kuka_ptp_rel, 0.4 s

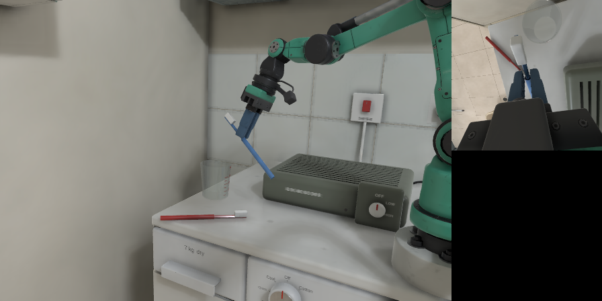R joints 19 16 109 18 76 -19, 382 -74 165, 32 21 -92, -1 -97 -22, 9. Camera 54 575 287, 48 -85 -22, -87 -50 3

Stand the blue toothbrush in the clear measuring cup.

PTP_REL {A1 -0.38, A2 5.83, A3 -7.83, A4 6.31, A5 -13.09, A6 -13.04}
GRIP(0.0)
